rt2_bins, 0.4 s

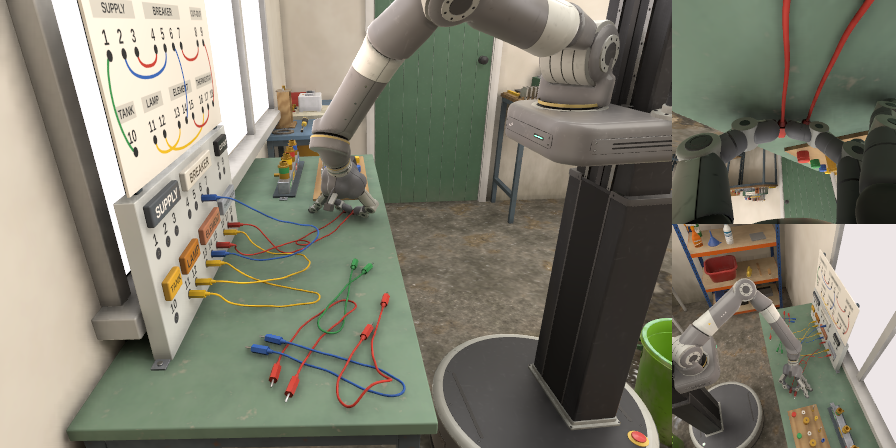R 512 -175 14, -21 -48 -85, 84 -54 10, 5, tips 0 -17 159, 30 112 167, 0 11 162, -30 101 174. Camera 623 925 479, -5 -91 -41, -100 8 -4

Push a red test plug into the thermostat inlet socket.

0 149 138 165 128 128 162 255 128 125 131 128 126 130 128 133 133 128 126 129
